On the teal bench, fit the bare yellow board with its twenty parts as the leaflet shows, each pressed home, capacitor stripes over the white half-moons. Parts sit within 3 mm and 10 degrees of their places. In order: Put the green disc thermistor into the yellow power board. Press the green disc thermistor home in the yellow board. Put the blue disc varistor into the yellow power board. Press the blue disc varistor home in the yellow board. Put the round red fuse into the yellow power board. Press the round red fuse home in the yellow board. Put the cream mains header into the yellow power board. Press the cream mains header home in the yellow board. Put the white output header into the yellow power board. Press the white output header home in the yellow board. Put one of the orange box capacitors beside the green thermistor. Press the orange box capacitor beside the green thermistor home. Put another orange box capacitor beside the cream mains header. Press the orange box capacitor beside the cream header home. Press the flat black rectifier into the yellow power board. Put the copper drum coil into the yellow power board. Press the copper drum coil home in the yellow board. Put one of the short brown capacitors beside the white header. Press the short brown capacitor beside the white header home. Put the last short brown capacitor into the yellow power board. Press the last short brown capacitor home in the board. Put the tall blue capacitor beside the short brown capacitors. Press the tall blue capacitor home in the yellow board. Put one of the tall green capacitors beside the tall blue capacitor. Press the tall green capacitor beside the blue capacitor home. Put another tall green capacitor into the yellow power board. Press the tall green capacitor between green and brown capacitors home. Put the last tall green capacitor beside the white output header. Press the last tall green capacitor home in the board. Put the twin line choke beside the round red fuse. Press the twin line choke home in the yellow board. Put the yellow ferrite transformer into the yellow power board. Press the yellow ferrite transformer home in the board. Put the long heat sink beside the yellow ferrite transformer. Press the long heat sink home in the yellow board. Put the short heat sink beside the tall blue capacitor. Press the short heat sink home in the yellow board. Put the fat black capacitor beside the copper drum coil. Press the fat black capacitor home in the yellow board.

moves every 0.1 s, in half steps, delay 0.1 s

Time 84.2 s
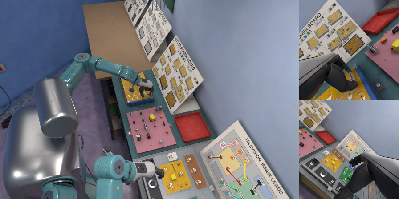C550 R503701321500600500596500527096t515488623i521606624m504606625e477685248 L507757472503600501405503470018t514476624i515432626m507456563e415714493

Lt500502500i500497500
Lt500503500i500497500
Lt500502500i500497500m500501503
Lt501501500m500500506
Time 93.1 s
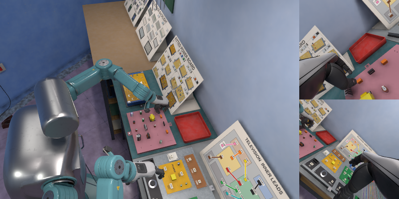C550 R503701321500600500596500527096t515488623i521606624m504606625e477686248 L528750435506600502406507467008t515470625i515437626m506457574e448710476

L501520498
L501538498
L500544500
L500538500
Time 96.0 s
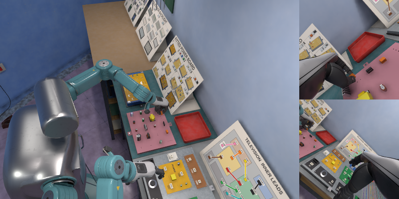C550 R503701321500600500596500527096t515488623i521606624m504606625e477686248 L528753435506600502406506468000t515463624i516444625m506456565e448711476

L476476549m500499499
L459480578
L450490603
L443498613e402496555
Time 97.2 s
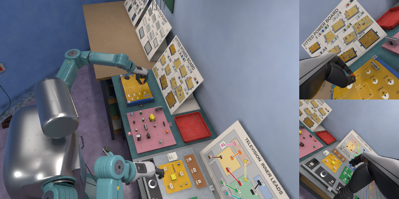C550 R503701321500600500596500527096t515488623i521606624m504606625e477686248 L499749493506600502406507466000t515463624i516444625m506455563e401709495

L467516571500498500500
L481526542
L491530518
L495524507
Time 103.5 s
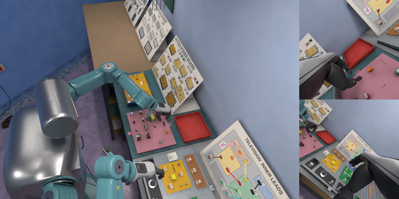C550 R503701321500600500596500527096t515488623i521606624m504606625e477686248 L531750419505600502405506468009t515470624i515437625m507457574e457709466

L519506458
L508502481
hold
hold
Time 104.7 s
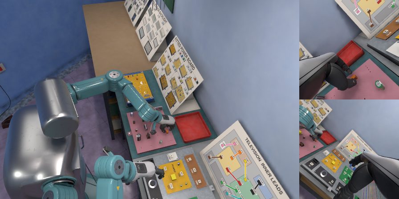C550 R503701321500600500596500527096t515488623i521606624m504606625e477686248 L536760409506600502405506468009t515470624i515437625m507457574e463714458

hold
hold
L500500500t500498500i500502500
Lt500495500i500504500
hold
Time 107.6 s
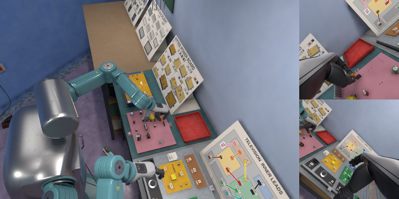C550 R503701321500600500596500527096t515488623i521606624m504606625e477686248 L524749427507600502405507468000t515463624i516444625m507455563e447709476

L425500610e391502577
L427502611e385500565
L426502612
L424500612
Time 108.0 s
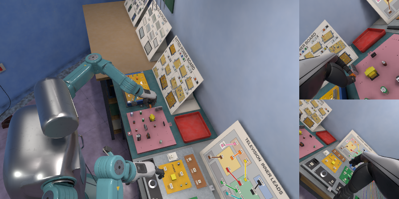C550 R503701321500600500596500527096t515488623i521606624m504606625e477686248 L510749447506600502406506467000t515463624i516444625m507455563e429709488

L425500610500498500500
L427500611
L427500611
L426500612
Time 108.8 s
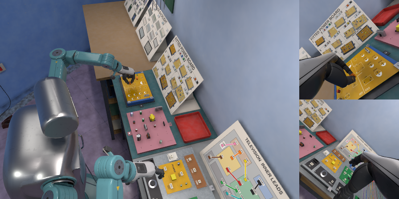C550 R503701321500600500596500527096t515488623i521606624m504606625e477686248 L478749493506600502406506466000t515463624i516444625m507455563e380707493

L471526544e471502492
L487530521e488506497
L495524507e496504498
L499516502e500500500
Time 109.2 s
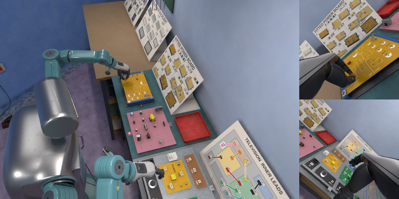C550 R503701321500600500596500527096t515488623i521606624m504606625e477686248 L471754504505600502406506466000t515463624i516444625m507455563e373707491

L500514500t502489496e496502500
hold
hold
hold
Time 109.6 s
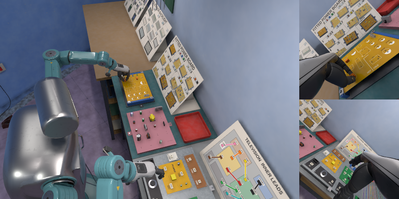C550 R503701321500600500596500527096t515488623i521606624m504606625e477686248 L471757504505600502406506466000t515463624i516444625m507455563e373707491

L500502500t501494498i501505498
Lt499500500i500501500
Lt500501500i500499500
Lt500502500i500498500
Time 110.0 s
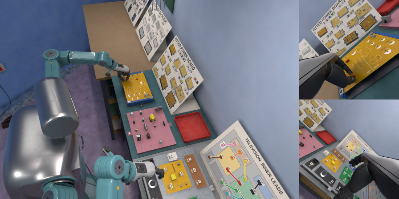C550 R503701321500600500596500527096t515488623i521606624m504606625e477686248 L471757504505600502406506466000t515463624i516443625m507455563e373707491

Lt500502500
L500502500i499498500
hold
L500500500499500497500t500501500m500500502
L502490501500504500500t500502500i500499500m500501507
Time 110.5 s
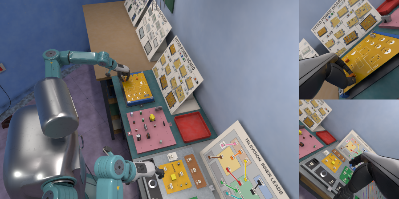C550 R503701321500600500596500527096t515488623i521606624m504606625e477686248 L471757504505600502406506466003t515466624i516441625m507455563e373707491

L502476501499512502500i500499500m499500505
L504472500499514502500i500499500m499500503
L503484499499508502500m500502504
Lm500502504
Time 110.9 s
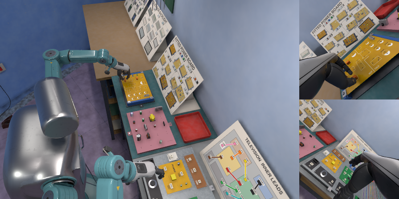C550 R503701321500600500596500527096t515488623i521606624m504606625e477686248 L471753504505600501404505472005t515467624i516439625m506456568e374707491

Lm500500505
Lt500496500i500504500
hold
Lt500496500i500505500
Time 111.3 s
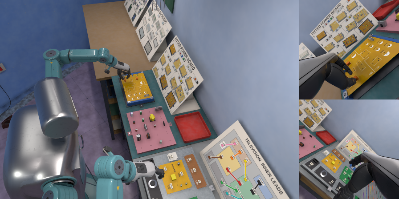C550 R503701321500600500596500527096t515488623i521606624m504606625e477686248 L472753504505600501404505473004t515467624i516440625m506457574e374707491

Lt500496500i500505500
Lt500496500i500505500
Lt500496500i501505500
Lt500496500
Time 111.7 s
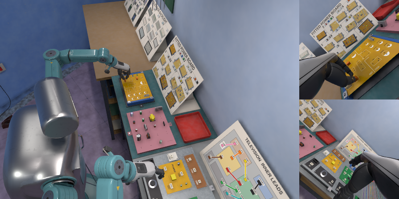C550 R503701321500600500596500527096t515488623i521606624m504606625e477686248 L472753504505600501404505473000t515462624i516446626m506456574e374707491

hold
L500504500t501496499i501506498m500500499
L499510502t501491497i502511496m500500497
L499514502t501496498i501506498
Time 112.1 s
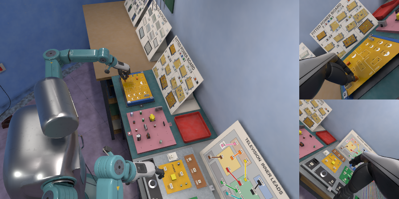C550 R503701321500600500596500527096t515488623i521606624m504606625e477686248 L472753504505600501404505473000t515460625i517448626m506456574e374707491

L500516500t500496499m500500497
L500520500t501492497i501508497m500500497
L500526500t501489497i501512496m500500497
L499528502m500500497
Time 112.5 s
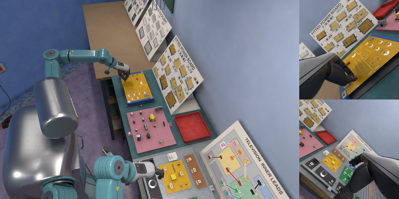C550 R503701320500600500596500527096t515488623i521606624m504606625e477686248 L471754504505600501404505473000t515459624i517449625m506456570e374707491

Lm500500497
Lm500500497
Lm500500497
Lm500500497
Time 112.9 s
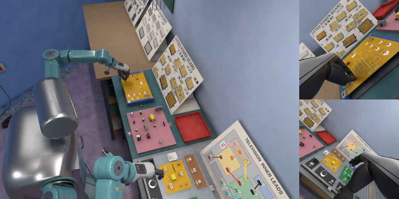C550 R503701320500600500596500527096t515488623i521606624m504606625e477686248 L471754504506600501404506473000t515459624i517449626m506456566e374707491

L499524502m500499498
L499514502m500499498
L501500503i502511496m500499499
L507486494t501495498i501506498m500500502
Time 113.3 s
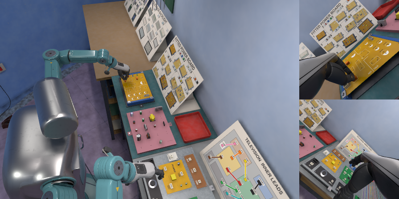C550 R503701320500600500596500527096t515488623i521606624m504606625e477686248 L471754504505600501404505473000t514458624i517449626m506455563e374707491

L515476480t501503499i500497499m500501506
L532478453t501509500i499489500m500503509
L553486429501498498500i498487501m500501509
L567494409i499492501
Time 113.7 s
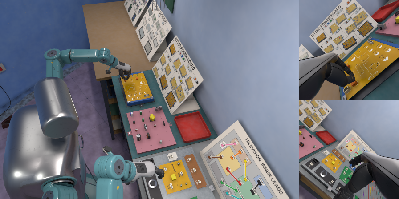C550 R503701321500600500596500527096t515488623i521606624m504606625e477686248 L475750499505600501404505473000t515462624i517446625m506457569e377707492

L574498398500498500500t500503500m500499502
L578500394500498500500m500499501
L579500392501498498500e614504501
L578500394501498498500e618500492
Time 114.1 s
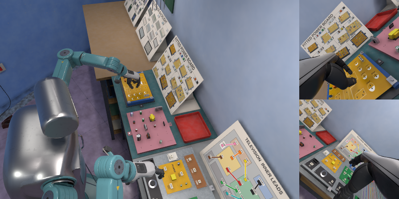C550 R503701321500600500596500527096t515488623i521606624m504606625e477686248 L490750479505600501404505471006t516468624i516438626m506457574e395709495

L576500393501498498500e622500481
L578502394501496498500
L578500394
L576500393499498497500
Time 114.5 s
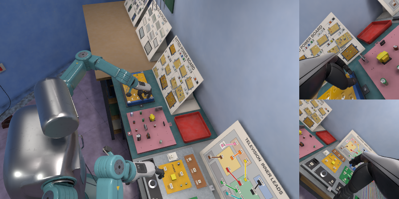C550 R503701321500600500596500527096t515488623i521606624m504606625e477686248 L507750456506600502405506469006t516468624i516438626m506456574e421709491

L576500393e610498437
L574500398501498498500
L568500407
L554500425
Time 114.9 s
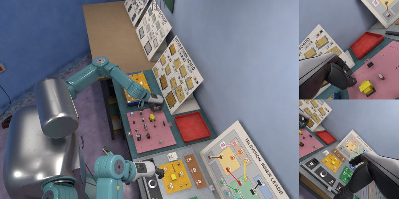C550 R503701321500600500596500527096t515488623i521606624m504606625e477686248 L523749434506600502406507467006t516468624i516438626m506456574e445709478

L539500447499500497500
L520500472
L506500490
hold
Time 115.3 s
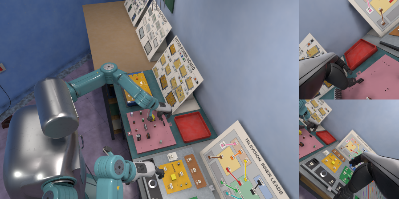C550 R503701321500600500596500527096t515488623i521606624m504606625e477686248 L532749422507600502406507467006t516468624i516438626m506456574e456710468

hold
L500502500
hold
L500502500
hold
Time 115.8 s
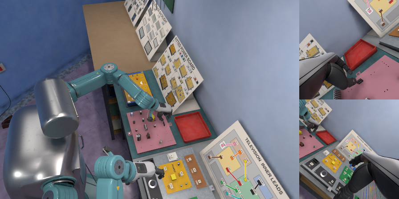C550 R503701321500600500596500527096t515488623i521606624m504606625e477686248 L532750422508600502406508467006t516468624i516438626m506456574e456710468

hold
L499518502
L499536502e497512503
L500542500
L500536500
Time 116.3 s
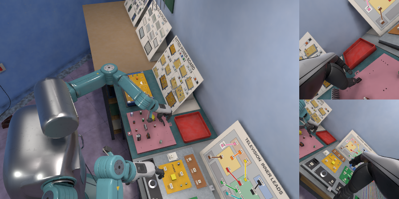C550 R503701321500600500596500527096t515488623i521606624m504606625e477686248 L532753422507600502406508467006t516468624i516438626m506456574e456712468

L500530500
L500522500
L500510500
hold
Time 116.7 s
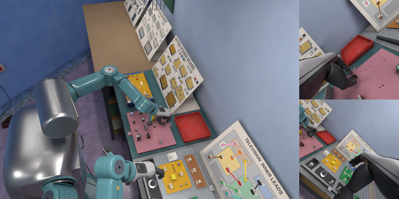C550 R503701321500600500596500527096t515488623i521606624m504606625e477686248 L532760422508600502406508467006t516468624i516438626m506456574e455715468

hold
Lt499498500i500505499
Lt500496500i501507499
Lt500496500i501506500
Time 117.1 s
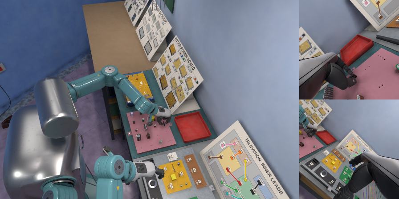C550 R503701321500600500596500527096t515488623i521606624m504606625e477686248 L532760422508600502406508467004t515467624i516440626m506456574e455715468

Lt500496500i501504500
Lt500496500i501505500
Li500505500
Lt500499500i500502500
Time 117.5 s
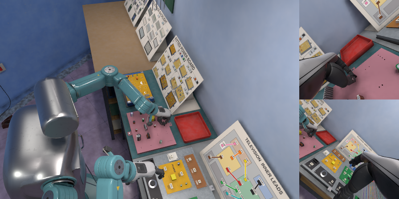C550 R503701321500600500596500527096t515488623i521606624m504606625e477686248 L532760422508600502406508467000t515463624i517446626m506456574e455715468

Lt500496498i500505497m500500499
Lt501491497i502508496m500500497
Lt501489496i502509496
Lm500500497
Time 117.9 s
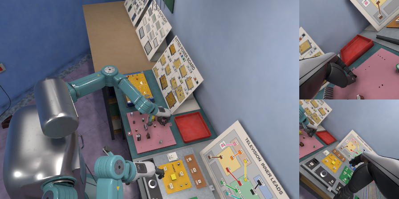C550 R503701321500600500596500527096t515488623i521606624m504606625e477686248 L532760422508600502406508467000t515463624i517447625m506456573e455715468

L500492500m500500497
L500482500i501510496m500500497
L500466500m500500497
L500456500
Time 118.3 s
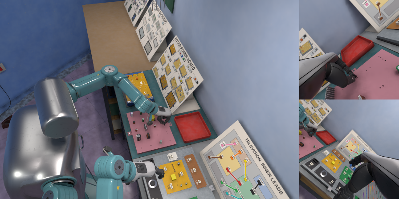C550 R503701321500600500596500527096t515488623i521606624m504606625e477686248 L532758422507600502406508467000t515462624i517447625m506456569e455714468

L500468500m500500497
hold
hold
Lm500500497
hold
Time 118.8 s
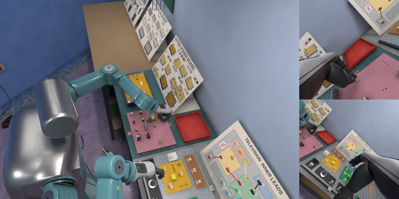C550 R503701321500600500596500527096t515488623i521606624m504606625e477686248 L532753422508600502406508467000t515462624i516447625m506456566e456711468

hold
hold
L500498500
hold
hold
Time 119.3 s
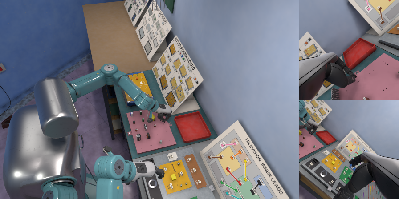C550 R503701321500600500596500527096t515488623i521606624m504606625e477686248 L532752422508600502406508467000t515462624i516447625m507456563e456711468

hold
L495486517
L488476536e479482526
L475476567500498500500e458482545
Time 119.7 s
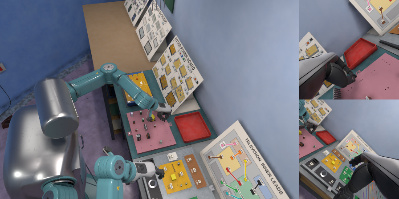C550 R503701321500600500596500527096t515488623i521606624m504606625e477686248 L531750424508600502406508467000t515462624i516447625m507456563e455711469

L465486596e436492561
L460492613e418500568
L457498621e412502563
L457500623e408502556
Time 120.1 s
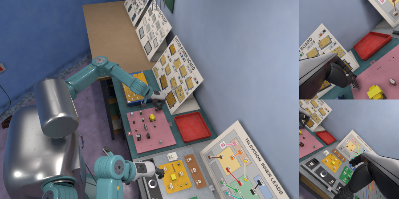C550 R503701321500600500596500527096t515488623i521606624m504606625e477686248 L524748445508600502406508466000t515462624i516447625m507456563e442709480

L457500623500498500500e409502547
L456500625e411502539
L456500625e414500530
L457500623e422498522
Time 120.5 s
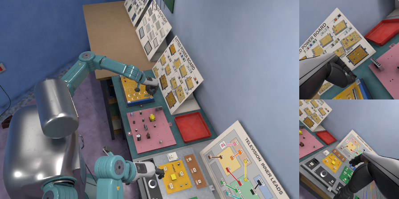C550 R503701321500600500596500527096t515488623i521606624m504606625e477686248 L514748471508600502406508466000t515462624i516447625m507456563e423709491

L457500623502498501500e429498516
L457502623e437498511
L457502621
L461506607
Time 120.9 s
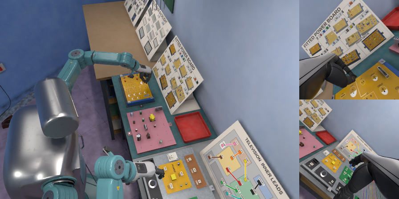C550 R503701321500600500596500527096t515488623i521606624m504606625e477686248 L505748497507600503407508465000t515462624i516447625m507456563e408709494

L468512589500498500500
L480522559
L489528532
L495526511
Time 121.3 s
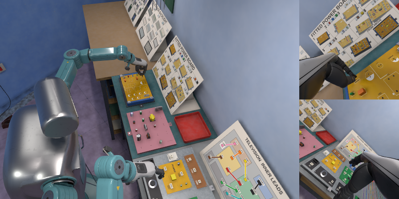C550 R503701321500600500596500527096t515488623i521606624m504606625e477686248 L499751513507600502407508464000t515462624i516447625m507456563e401709495

L499520502
L500514500
L500510500
hold
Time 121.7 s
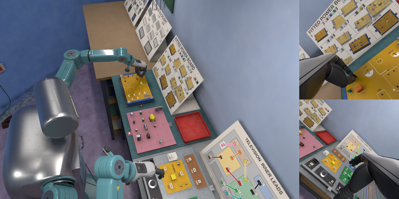C550 R503701321500600500596500527096t515488623i521606624m504606625e477686248 L498755514507600503407508464000t515462624i516447625m507456563e400710495

hold
hold
L498502499
L494502498
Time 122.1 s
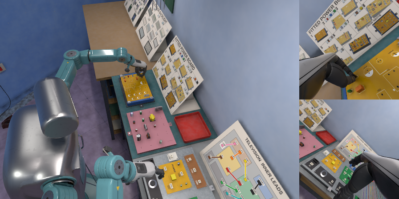C550 R503701321500600500596500527096t515488623i521606624m504606625e477686248 L498755514508600503407508464000t515462624i516447625m507456563e400710495

hold
L500502500
L506502500
L510502502
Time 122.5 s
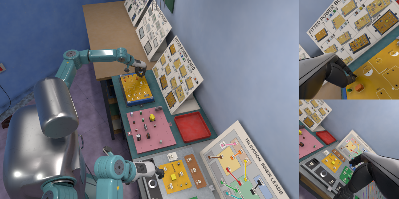C550 R503701321500600500596500527096t515488623i521606624m504606625e477686248 L498755513507600503407508464000t515462624i516447625m507456563e400710495

L510502502
L502502501
L496504498
hold
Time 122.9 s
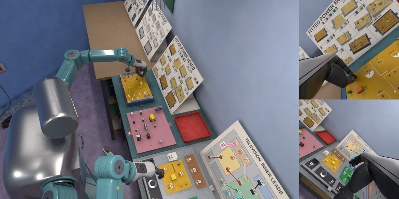C550 R503701321500600500596500527096t515488623i521606624m504606625e477686248 L499755514507600503407508464000t515462624i516447625m507456563e401710495

hold
hold
L500498500
L500494500
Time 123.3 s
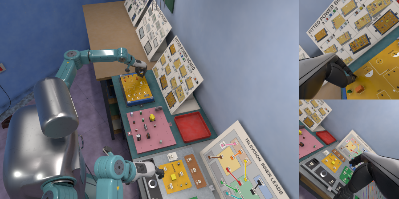C550 R503701321500600500596500527096t515488623i521606624m504606625e477686248 L499755514507600503407508464000t515462623i516447625m507456563e401710495

hold
L501498498
L501502498
L501506498
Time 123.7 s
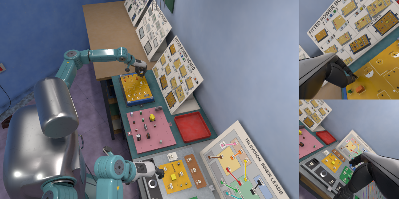C550 R503701321500600500596500527096t515488623i521606624m504606625e477686248 L499754513507600503407508464000t515462623i516447625m507456563e401710495

L502506501
L504502502
L506502502
hold
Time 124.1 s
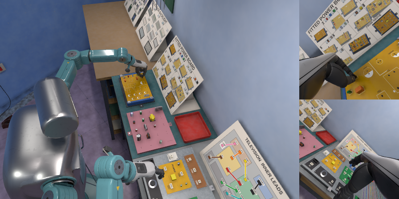C550 R503701321500600500596500527096t515488623i521606624m504606625e477686248 L499755513507600503407508464000t515462624i516447625m507456563e401711495

L500500500
L496500498
L493500497
L493500497
